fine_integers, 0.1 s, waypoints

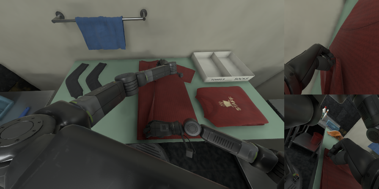R 182 34 27, -19 46 -87, -25 83 50, 0, tips 14 50 120, 22 50 124, 3 56 125, -13 49 121, -28 51 109. L 702 97 30, 18 46 -87, -98 0 -21, 0, tips 17 -47 121, 21 -59 126, 4 -55 125, -12 -51 122, -28 -53 109. Base. Head 20 54. Camera 78 24 578, 52 20 -83, 34 -94 -1
18181,3395,2692,4429,-28876,-7561,0,1391,4995,12012,2213,5045,12410,317,5595,12521,-1272,4913,12145,-2766,5124,10935,70216,9733,3034,-19224,18179,2606,0,1741,-4694,12106,2136,-5906,12610,433,-5525,12488,-1207,-5053,12170,-2774,-5278,10921,0,0,0,3492,9474

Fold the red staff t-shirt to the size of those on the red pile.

18265,3291,2658,4428,-28872,-7561,0,1800,6616,11074,2027,3893,11884,426,4756,12114,-1262,4946,12117,-2748,5216,10936,70144,9657,2941,-19242,18196,2547,0,1863,-6460,11158,1996,-4074,11871,472,-4765,12102,-1208,-5046,12171,-2766,-5274,10922,-15,-43,-5,3482,9473
